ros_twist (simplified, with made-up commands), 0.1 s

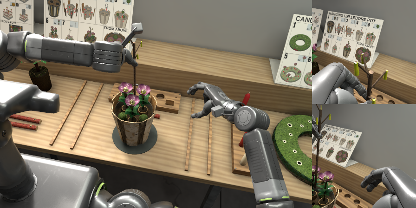R 417 -345 1177, 22 58 -79, 88 23 41, 66, tips 15 6 124, 24 87 125, 7 87 125, -10 40 66, -21 39 60. L 471 -126 1266, 45 -44 -78, -72 -69 -3, 0, tips 16 -38 124, 17 -54 125, 6 -45 63, -10 -43 56, -22 -42 51. Base. Camera -194 -288 1796, 68 8 -73, 17 -98 6

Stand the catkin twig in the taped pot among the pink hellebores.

right_twist: {linear: {x: 0.000, y: 0.000, z: 0.000}, angular: {x: 0.00, y: 0.00, z: 0.00}}
right_gripper: {position: 0.066}
right_thumb: {thumb_x: 0.000, thumb_y: 0.000, thumb_z: 0.000}
right_index: {index_x: 0.000, index_y: 0.000, index_z: 0.000}
right_middle: {middle_x: 0.000, middle_y: 0.000, middle_z: 0.000}
right_ring: {ring_x: 0.000, ring_y: 0.000, ring_z: 0.000}
right_little: {little_x: 0.000, little_y: 0.000, little_z: 0.000}
left_twist: {linear: {x: 0.002, y: -0.001, z: -0.107}, angular: {x: 0.00, y: 0.00, z: 0.00}}
left_gripper: {position: 0.000}
left_thumb: {thumb_x: 0.000, thumb_y: 0.000, thumb_z: 0.000}
left_index: {index_x: 0.000, index_y: 0.000, index_z: 0.000}
left_middle: {middle_x: 0.000, middle_y: 0.000, middle_z: 0.000}
left_ring: {ring_x: 0.000, ring_y: 0.000, ring_z: 0.000}
left_little: {little_x: 0.000, little_y: 0.000, little_z: 0.000}
cmd_vel: {linear: {x: 0.000, y: 0.000}, angular: {z: 0.00}}
